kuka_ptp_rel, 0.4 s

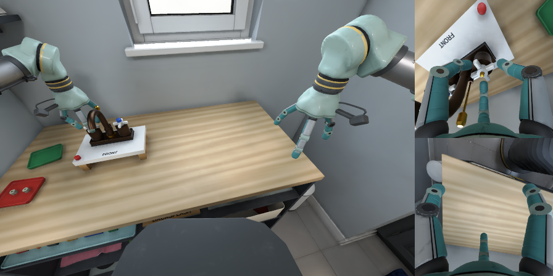R joints 105 54 -83 110 -123 133 100, 439 -281 202, 0 0 -100, 0 100 0, 142, tips 0 -82 147, 71 41 147, -71 41 147. L joints 107 52 -103 67 -119 114 76, 565 446 149, 2 0 -100, -17 99 0, 51, tips 0 36 147, 28 -17 146, -28 -16 146. Torso joints 311. Base. Camera 109 0 510, 72 -1 -69, -1 -100 0

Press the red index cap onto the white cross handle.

R: PTP_REL {A1 0.02, A2 -0.04, A3 0.02, A4 0.06, A5 0.00, A6 0.04, A7 0.08}
L: PTP_REL {A1 4.72, A2 9.76, A3 -1.00, A4 12.58, A5 -0.97, A6 3.45, A7 -0.28}
L: GRIP(35.1)
L: SET_thumb({thumb_x 0.0, thumb_y -7.8, thumb_z 0.4})
L: SET_index({index_x -5.1, index_y 3.6, index_z 0.3})
L: SET_middle({middle_x 5.0, middle_y 3.2, middle_z 0.3})
